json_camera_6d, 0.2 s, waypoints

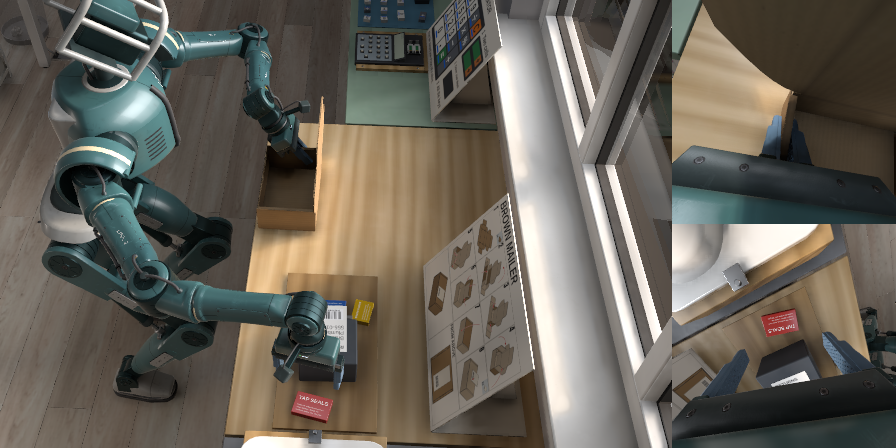R -53 289 1447, -1 66 75, -97 -20 16, 103. L -75 -173 1962, 55 57 62, -6 76 -65, 9. Base. Camera 1417, 2 -66 -75
{"right": {"position": [-0.053, 0.289, 1.447], "rotation": [-0.260, 0.726, -0.637, -0.966, -0.204, 0.161], "gripper": 0.103}, "left": {"position": [-0.075, -0.173, 1.962], "rotation": [0.836, -0.318, -0.447, -0.059, 0.758, -0.650], "gripper": 0.009}, "base": [0.000, 0.000, 0.000]}

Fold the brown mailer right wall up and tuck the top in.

{"right": {"position": [-0.053, 0.289, 1.447], "rotation": [-0.255, 0.725, -0.640, -0.967, -0.202, 0.156], "gripper": 0.103}, "left": {"position": [-0.075, -0.173, 1.962], "rotation": [0.836, -0.319, -0.446, -0.059, 0.756, -0.652], "gripper": 0.007}, "base": [0.002, -0.008, 0.003]}
